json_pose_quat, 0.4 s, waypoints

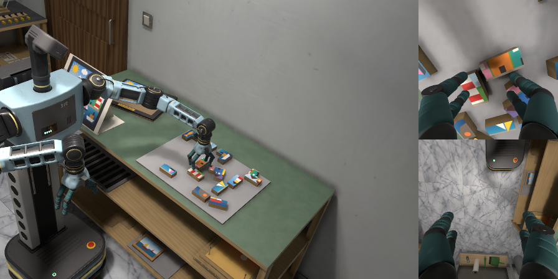R 462 -192 289, 0 0 -100, 0 100 0, 112, tips 19 -66 131, 19 66 131, -19 66 131, -19 -66 131. L 526 489 61, 0 0 -100, 46 89 0, 68, tips 19 42 131, 19 -42 131, -19 -42 131, -19 42 131. Base. Camera 1247 -789 1301, -38 71 -59, 81 56 15
{"right": {"position": [0.462, -0.192, 0.289], "rotation": [0.001, 0.000, -1.000, 0.000], "gripper": 0.112, "thumb": [0.019, -0.066, 0.131], "index": [0.019, 0.066, 0.131], "middle": [-0.019, 0.066, 0.131], "ring": [-0.019, -0.066, 0.131]}, "left": {"position": [0.526, 0.489, 0.061], "rotation": [0.000, 0.239, 0.971, 0.001], "gripper": 0.068, "thumb": [0.019, 0.042, 0.131], "index": [0.019, -0.042, 0.131], "middle": [-0.019, -0.042, 0.131], "ring": [-0.019, 0.042, 0.131]}, "base": [0.000, 0.000, 0.000]}

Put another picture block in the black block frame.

{"right": {"position": [0.462, -0.191, 0.290], "rotation": [0.000, 0.000, -1.000, 0.000]}, "left": {"position": [0.526, 0.491, 0.060], "gripper": 0.067}, "base": [0.073, 0.033, 0.002]}
